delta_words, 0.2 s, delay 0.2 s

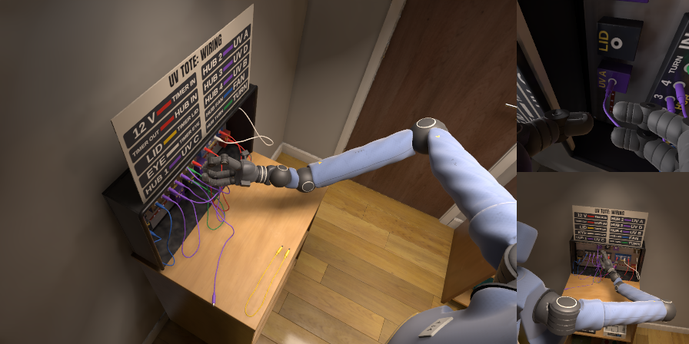R -117 853 658, -97 -24 -11, -25 96 10, 19, tips 0 -22 159, 15 20 160, -15 20 160. Base. Camera 1132, 5 79 61, 100 -7 0

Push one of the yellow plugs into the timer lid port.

R right 63 down 20 near 29 tipnear 9 ccw 22 tipright 18 close 1t500500500i500500500m500500500 B500500500
